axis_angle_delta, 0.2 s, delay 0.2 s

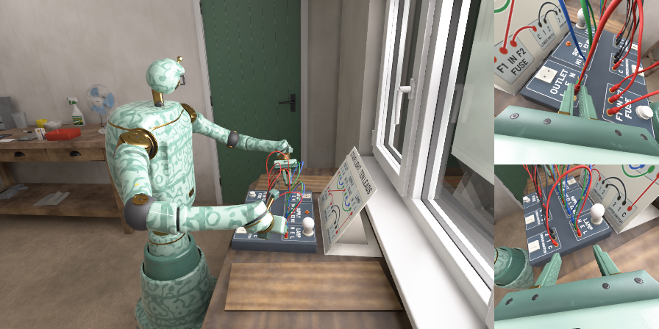R 538 -293 161, 16 74 -65, 98 -20 0, 61. L 567 179 96, 17 -82 -55, -98 -20 0, 11. Base. Camera 623 -1115 717, -17 91 -37, 98 16 -7

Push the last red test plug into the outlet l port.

right position: 0.0 0.0 0.0
left position: -0.1 0.0 0.0; gripper: 0.0
base: 0.0 0.0 0.0
